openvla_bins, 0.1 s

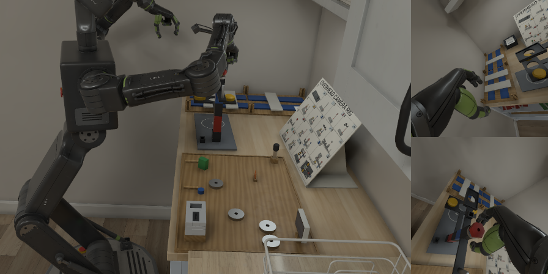R 63 -250 1526, -3 91 42, 22 -41 89, 49, tips 14 14 124, 24 78 125, 7 79 125, -10 41 63, -21 39 59. L -169 -459 1777, 11 85 52, -93 27 -26, 60, tips 15 -10 124, 24 -84 126, 6 -85 126, -10 -40 66, -21 -39 59. Base. Camera 1667, 5 -89 -46

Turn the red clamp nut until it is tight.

128 128 127 130 91 111 127 129 129 128 128 127 128 128 127 128 128 128 129 128 128 128 128 128 128 128 128 128 158 128 128 128 128 128 128 128 128 128 128 128 128 128 128 128 128 128 128
